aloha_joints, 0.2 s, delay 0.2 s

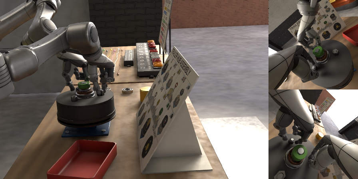R joints 88 47 -67 103 92 -60 10, 650 3 138, -1 -2 -100, 41 91 -2, 8, tips 16 34 133, 17 70 135, 7 47 75, -11 43 67. L joints 114 55 -99 133 67 -71 106, 562 53 139, -1 1 -100, -100 4 1, 13, tips 15 -30 134, 17 -72 135, 7 -46 77, -11 -43 69. Torso joints 544. Base. Camera 788 -1104 487, -2 95 -30, 100 1 -4
[1.982, 0.961, -1.726, 2.326, 1.172, -1.236, 1.850, 0.13, 0.015, -0.030, 0.134, 0.017, -0.072, 0.135, 0.007, -0.046, 0.077, -0.011, -0.043, 0.069, 1.541, 0.817, -1.162, 1.796, 1.609, -1.053, 0.179, 0.08, 0.016, 0.034, 0.133, 0.017, 0.070, 0.135, 0.007, 0.047, 0.075, -0.011, 0.043, 0.067, 0.544, 0.000, 0.000, 0.000]

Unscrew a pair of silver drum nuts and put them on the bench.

[1.917, 1.079, -1.711, 2.314, 1.158, -0.922, 1.343, 0.07, 0.016, -0.033, 0.134, 0.016, -0.069, 0.135, 0.006, -0.047, 0.080, -0.011, -0.043, 0.071, 1.573, 0.834, -1.258, 1.940, 1.253, -1.107, 0.861, 0.00, 0.016, 0.038, 0.133, 0.017, 0.065, 0.134, 0.006, 0.047, 0.080, -0.011, 0.043, 0.071, 0.543, 0.000, 0.000, 0.000]
